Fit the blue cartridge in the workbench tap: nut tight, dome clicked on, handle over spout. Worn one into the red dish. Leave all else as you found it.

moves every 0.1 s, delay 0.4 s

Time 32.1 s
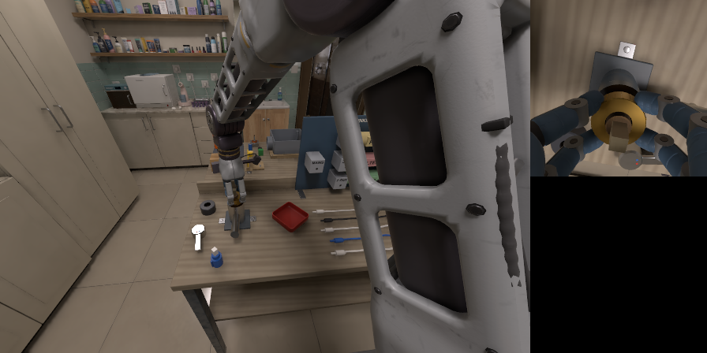C534 R471595360500600500534500406025t520481645i518521645m482521646r482479645e514484292

Rt500499500i500500501m500500501r500500501
Rm500501500
Ri500499500r500500499
Rt500500499i500499499m500499499r500500499
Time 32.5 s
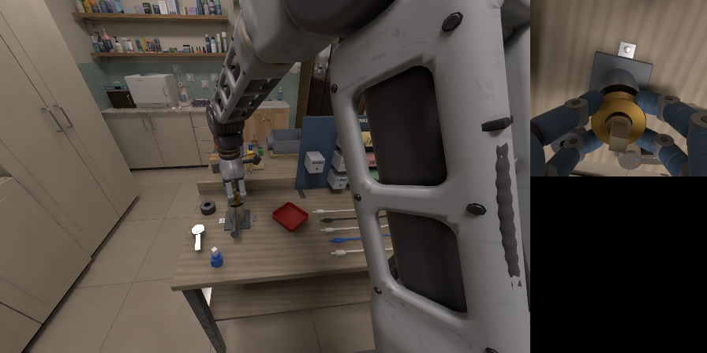C534 R471595360500600500534500406025t520480645i518521645m482521646r482479645e514484292

R500500500500503500500t500498500i500501499m500501499r500498499
R500500500500523500500t499494500i500505499m500506499r500494499
R500500500500544500500t498492501i500506500m500507500r500493500
R500500500500554500500i500506500r500495500
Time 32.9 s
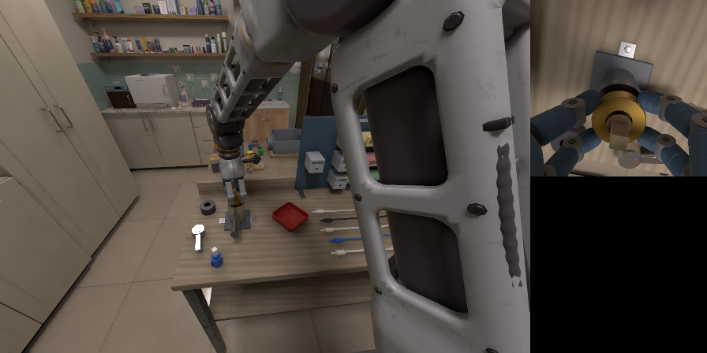C534 R471594360500600500535500406030t521478645i518524647m482524647r482476647e514484292

R500500500500556500500t499497501i500502501m500502501r500498501
R500500500500556500500
R500500500500556500500
R500500500499557500500
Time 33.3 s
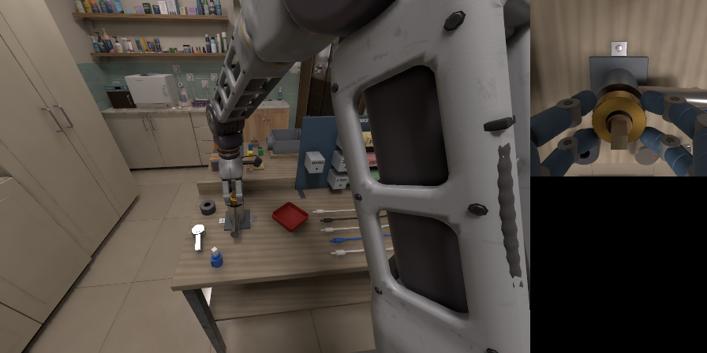C534 R471594360500600500503500400039t520473645i518528646m482528646r482472646e514484292

R500500500499557500500
R500501500500556500500
R500500500500556500500
R500500500500556500500
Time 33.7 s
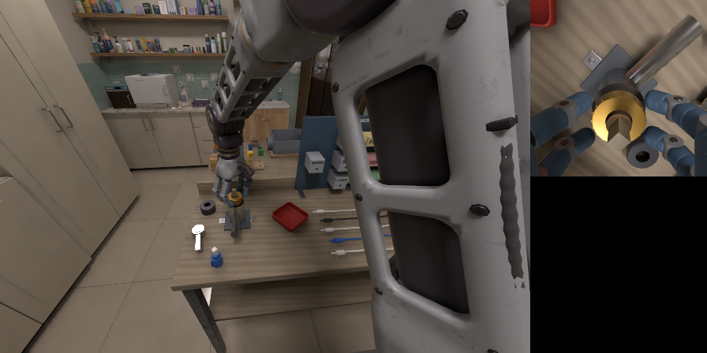C534 R471594360500600500428500430045t519469646i518531647m482531647r482469646e514484292

R500500500500556500500
R500500499500556500500
R500500500500557500500
R500500500500557500500
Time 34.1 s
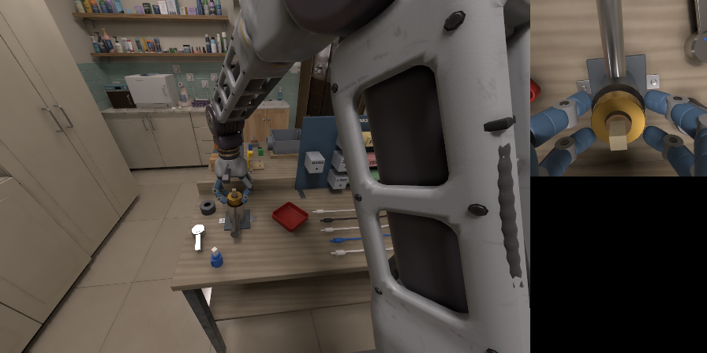C534 R471594360500600500400500506045t519470646i518530647m482531647r482470647e514484292

R500500500500556501500
R500500500500556501500
R500500500500556500500
R500500500499556500500
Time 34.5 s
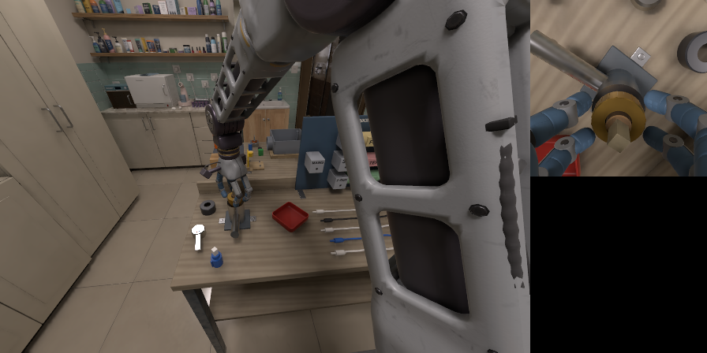C534 R471594360500600500438500578045t519470646i518530647m482530647r482470647e514484292

R500500500500556500500
R501500500500557500500
R500500500500557500500
R500500500500556500500
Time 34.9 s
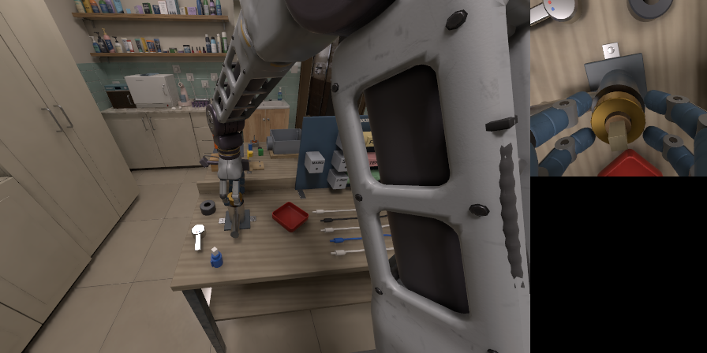C534 R471594360500600500516500599045t519470646i518530647m482530647r482470647e514484292

R500500500500556500500
R500500500500556500500
R500500500500556500500
R500500500500556500500
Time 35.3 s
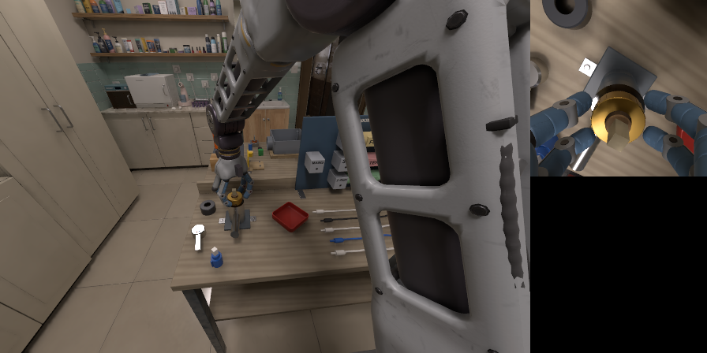C534 R471594360500600500584500554045t519470646i518530647m482530647r482470647e514484292

R500500500500553500500
R500500500500534500500
hold
hold
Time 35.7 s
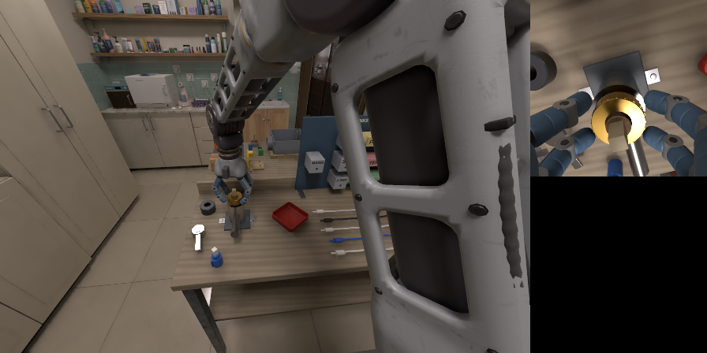C534 R471594360500600500597500475045t519470646i518530647m482530647r482470647e514484292

hold
Rt500503500i500496500m500496500r500503500
R500500500500499500500t500507500i500494500m500493500r500507500
Rt500509500m500495500r500510500
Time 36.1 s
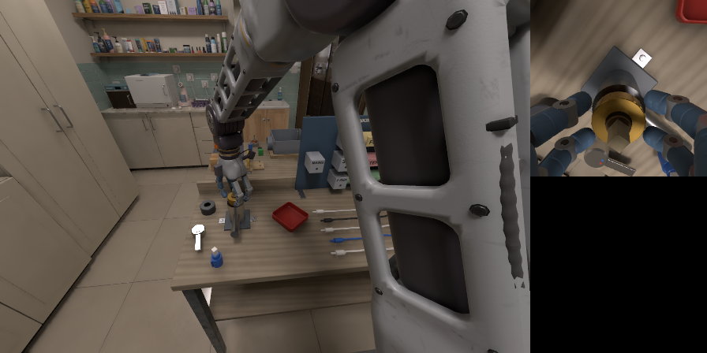C534 R471594360500600500572500431045t519470646i518530647m482530647r482470647e514484292

Rt500505500i500494500m500495500r500505500
Ri500494500m500494500r500501500
R500500500500496500500t500508497i500487496m500486496r500513496
R500500500500477500500t500525489i500465482m500464482r500537482
R500500500500456500500t499539477i500449464m500448464r500553463
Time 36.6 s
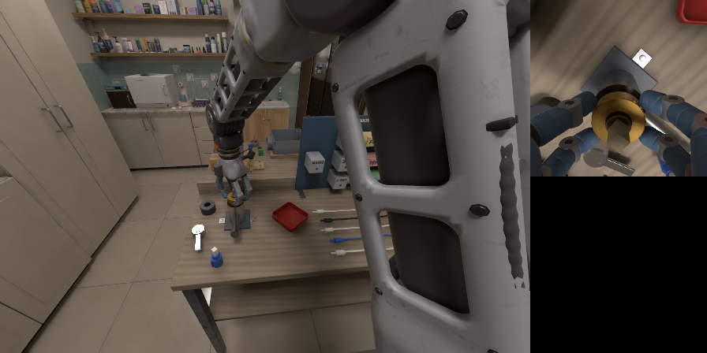C534 R471594360500600500573500432034t519475646i518526647m482526647r482475647e514484292

R500499500500446500500t499541475i500446459m500446459r500555458
R500499500500444500500t499539475i500447460m500447460
R500498500500444500500t498538476i500448461r500554459
R500498500500444500500t498537477m500448461r500553461
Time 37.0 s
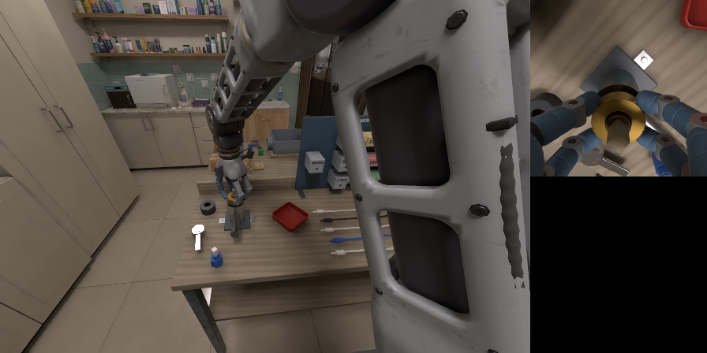C534 R471594360500600500582500442028t519478646i518522646m482522646r482477646e514484292

R500498500500444500500t497536478i500448462m500449462r500552462
R500498500500444500500
R500498500500443501500i500449463m500449463r500552463
R500498500500443501500
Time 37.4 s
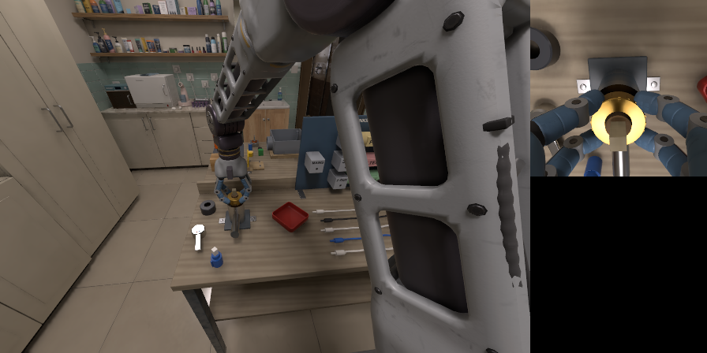C534 R471595360500600500598500520024t521481645i518521645m482521646r482479645e514484292

R500498500500444500500
R500498500501444500500
R500498500500444500500t497535479i501449464m501450464r501551464
R500498500500444500500
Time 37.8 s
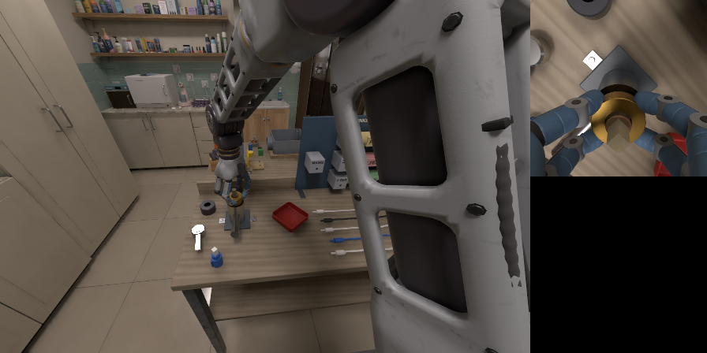C534 R471595360500600500552500586024t521481645i518521645m482521646r482479645e514484292

R500498500500444500500
R500498500500444500500
R500498500500443500500
R500498500500443500500
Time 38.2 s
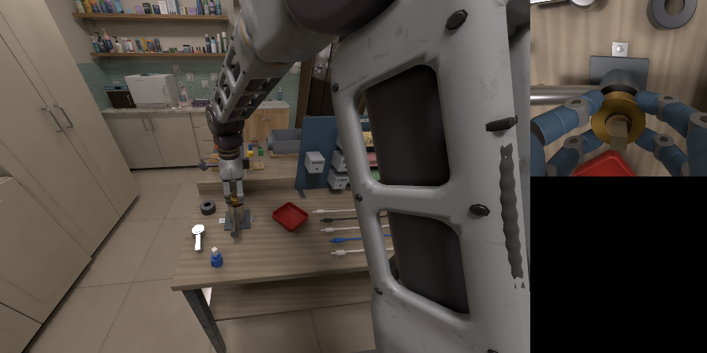C534 R471595360500600500472500596024t521481645i518521645m482521646r482479645e514484292

R500498500500444500500
R500498500500444500500
R500498500500444500500i501449464m501450464r501551463
R500498500500444500500
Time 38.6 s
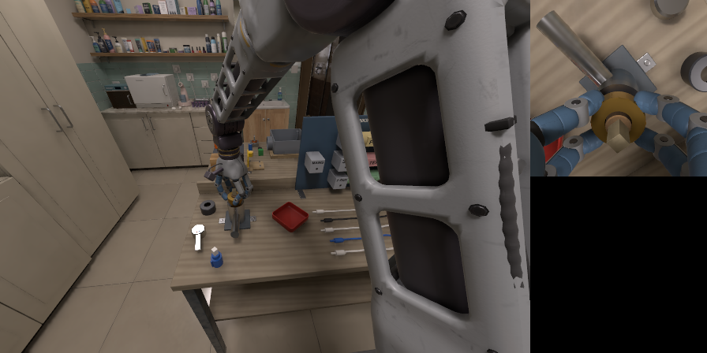C534 R471595360500600500410500543024t521481645i518521645m482521646r482479645e514484292

R500497500500444500500i501449464m501450464r501551463
R500497500500444500500i501449464m501450463r501551463
R500497500500444500500i501449464m501450463r501551463
R500497500500443500500i501449464m501450463r501551463
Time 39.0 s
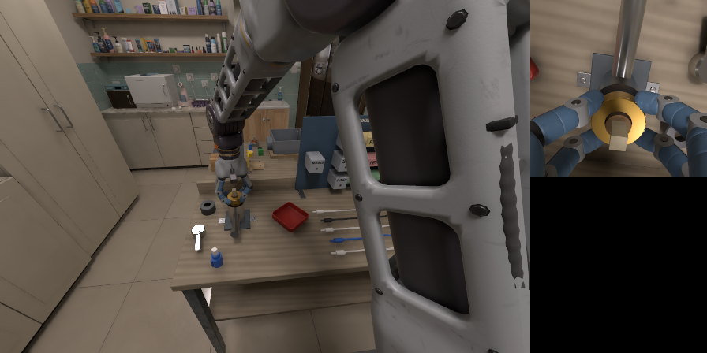C534 R471594360500600500407500463024t521481645i518521645m482521646r482479645e514484292

R500497500501443500500i502449464m502450463r502551463
R500497500501448500500i502449464m502450463r502551463
R500497500500467500500i502449464m502450463r502551463
Ri502449464m502450463r502551463
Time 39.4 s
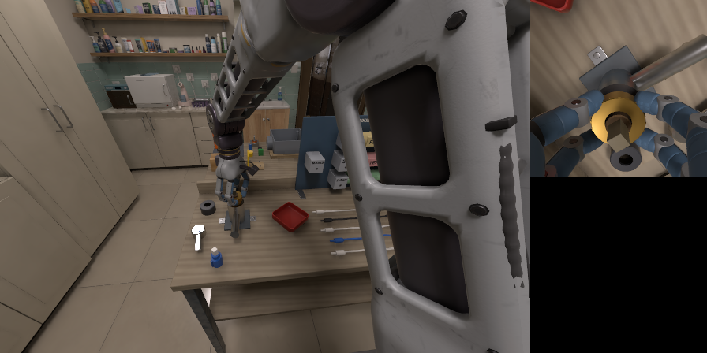C534 R471594360500600500464500407024t521481645i518521645m482521646r482479645e514484292

R500497500500498500500i502449464m502450463r502551463
Ri502449464m502450463r502551463
Rt497528486i502458476m502458476r502542476
R500498500t499510497i501484495m501484495r501516495
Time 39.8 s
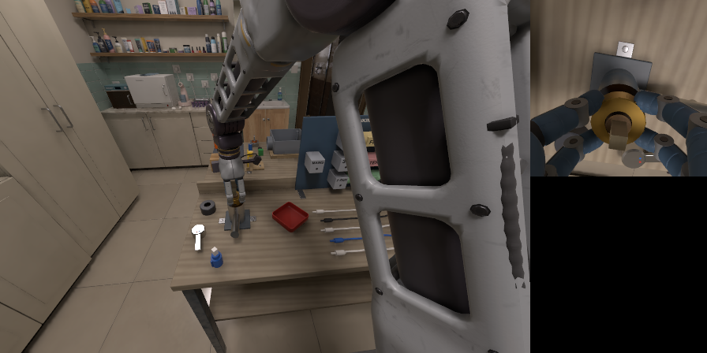C534 R471594360500600500533500406024t521481645i518521645m482521646r482479645e514484292

R500498500500499500500t500499500i500500501m500500501r500500501
R500499500m500501500r500499500
Rt500500499i500499499
Rt500500499i500499499
R500500500500504500500t500498500i500501499m500501499r500499499
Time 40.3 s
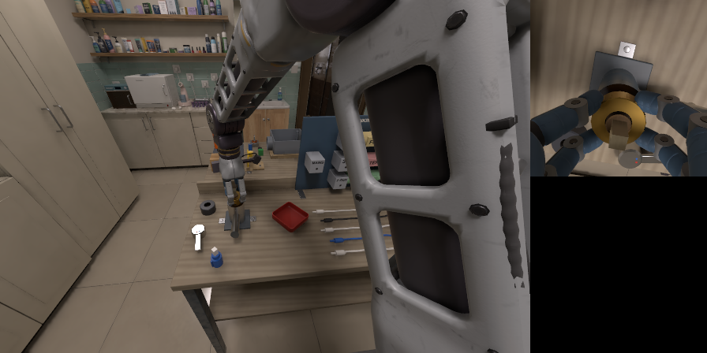C534 R471594360500600500535500406026t521480645i518522646m482522646r482478646e514484292

R500500500500523500500t499494500i500505499m500506499r500495499
R500500500500543500500t498491501i500506500m500507500r500493500
R500500500500554500500t498494501i500506500
R500500500500556500500i500503501m500502501r500497501
R500500500500556500500
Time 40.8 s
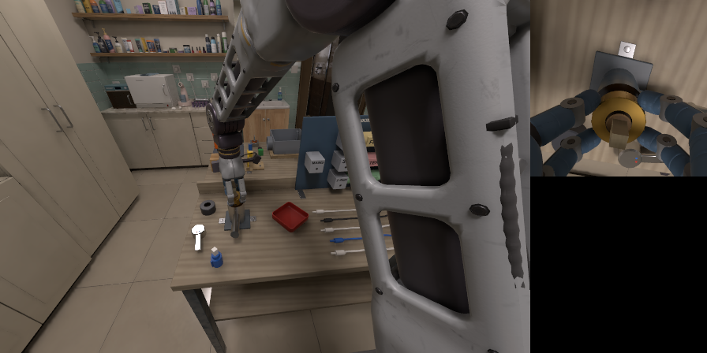C534 R471594360500600500533500406031t521477645i518525646m482524646r482476646e514484292

R500500500500556500500
R500500500499557500500i500499500
R500500500499557500500
R500500500500556500500
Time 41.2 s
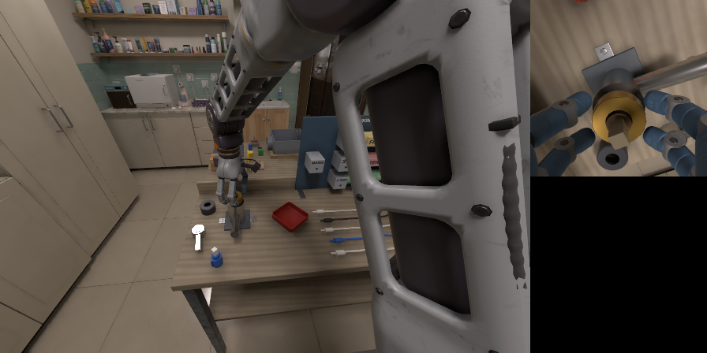C534 R471594360500600500463500407045t519470646i518531646m482531646r482469646e514484292

R500500500500556500500
R500500500500556500500
R500500500500556500500
R500500500500556500500
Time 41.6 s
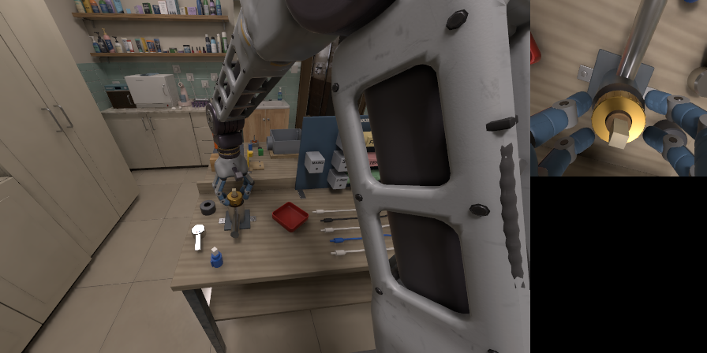C534 R471594360500600500406500466045t519470646i518531647m482530647r482469647e514484292

R500500500500557500500
R500500500500557500500
R500500500500556501500
R500500500500556501500
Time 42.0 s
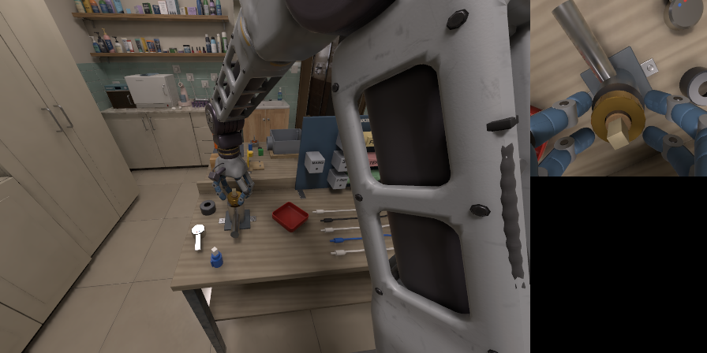C534 R471594360500600500411500546045t519470646i518530647m482530647r482469647e514484292

R500500500500556500500
R500500500500556500500
R500500500500556500500
R500500500500557500500
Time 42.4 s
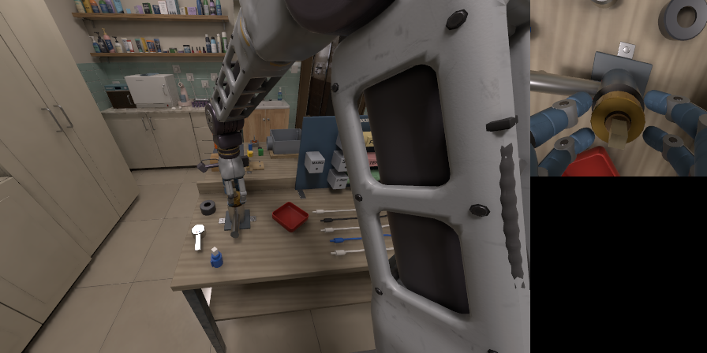C534 R471594360500600500475500597045t519470646i518530647m482530647r482469647e514484292

R500500500500557500500
R500500500500556500500
R500500500500556500500
R500500500500556500500
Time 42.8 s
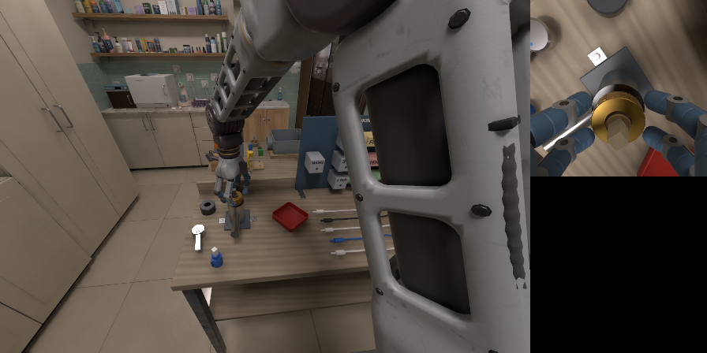C534 R471594360500600500554500584045t519470646i518530647m482530647r482469647e514484292

R500500499500556501500
R500500500500556501500
R500500500500553500500
R500500500499534500500
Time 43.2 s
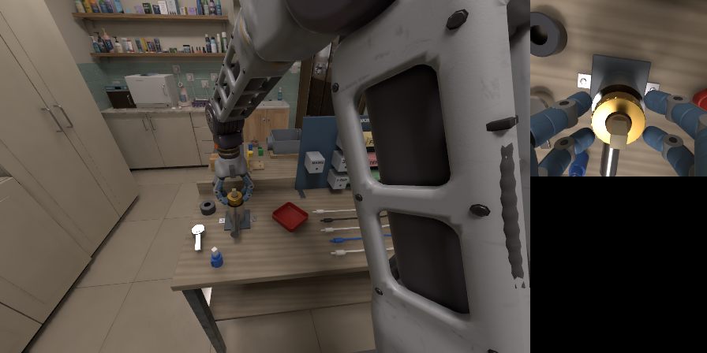C534 R471594360500600500599500516045t519470646i518530647m482530647r482469647e514484292

hold
R500500500500502500500
R500500500
hold
